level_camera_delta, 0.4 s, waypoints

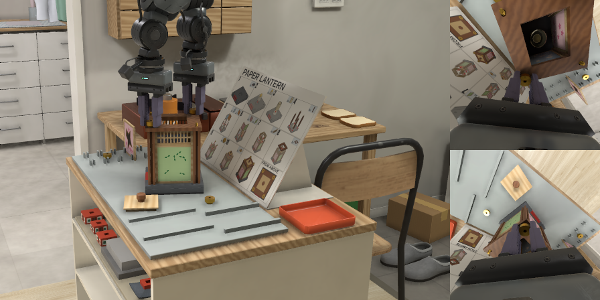R -171 405 1476, 0 100 0, -94 0 35, 22. L -74 405 1597, 0 100 0, -93 0 36, 22. Base. Camera 1362, 0 31 95, 100 -2 0

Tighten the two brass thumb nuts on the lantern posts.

R500501500500514500512 L500501500500514500512 B500500500
